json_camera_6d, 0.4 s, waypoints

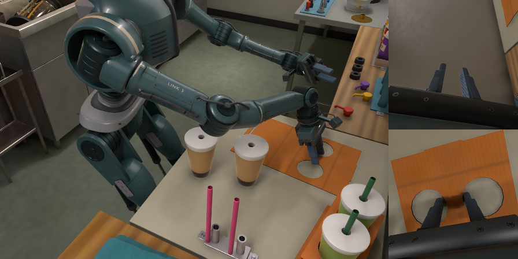R 387 82 1060, 34 85 41, -55 53 -65, 43. L 466 -184 1155, 43 38 -82, 52 63 57, 30. Base. Camera 1531, 0 -77 -63
{"right": {"position": [0.387, 0.082, 1.060], "rotation": [0.766, 0.008, -0.643, -0.549, 0.530, -0.646], "gripper": 0.043}, "left": {"position": [0.466, -0.184, 1.155], "rotation": [-0.734, 0.675, -0.072, 0.524, 0.630, 0.573], "gripper": 0.030}, "base": [0.000, 0.000, 0.000]}

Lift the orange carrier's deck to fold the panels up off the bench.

{"right": {"position": [0.387, 0.089, 1.064], "rotation": [0.761, 0.005, -0.649, -0.552, 0.529, -0.644], "gripper": 0.039}, "left": {"position": [0.468, -0.183, 1.156], "rotation": [-0.735, 0.674, -0.072, 0.522, 0.630, 0.574], "gripper": 0.030}, "base": [0.000, 0.000, 0.000]}
